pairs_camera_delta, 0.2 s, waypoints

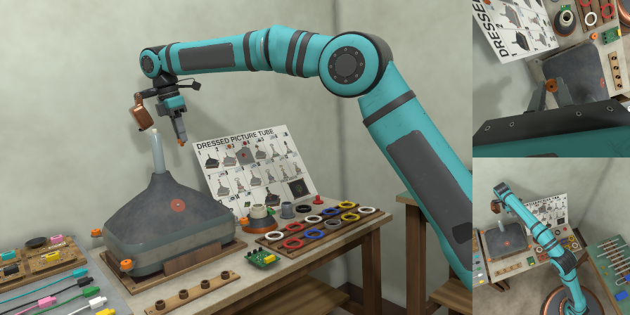R -161 -60 1057, 25 93 26, 43 13 -89, 22. Camera 433, -10 -97 -20

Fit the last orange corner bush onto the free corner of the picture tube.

position x=-11 y=+45 z=+52 rotation rx=+0.3 ry=-0.2 rz=+0.1 grip=-8
